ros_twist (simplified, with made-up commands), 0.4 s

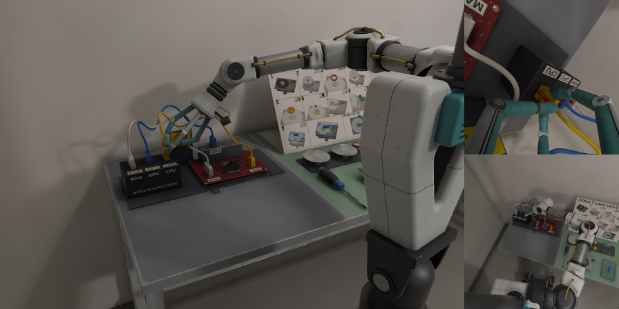R 671 138 110, 11 67 -73, 8 73 68, 28, tips 0 21 186, 14 15 201, -15 13 201. Base. Camera -228 540 607, 73 -50 -47, -57 -82 1

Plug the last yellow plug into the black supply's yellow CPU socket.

twist: {linear: {x: -0.001, y: -0.003, z: -0.019}, angular: {x: 0.00, y: 0.00, z: 0.00}}
gripper: {position: 0.015}
thumb: {thumb_x: 0.000, thumb_y: -0.006, thumb_z: 0.004}
index: {index_x: 0.000, index_y: 0.000, index_z: 0.000}
middle: {middle_x: 0.000, middle_y: 0.000, middle_z: 0.000}
cmd_vel: {linear: {x: 0.000, y: 0.000}, angular: {z: 0.000}}
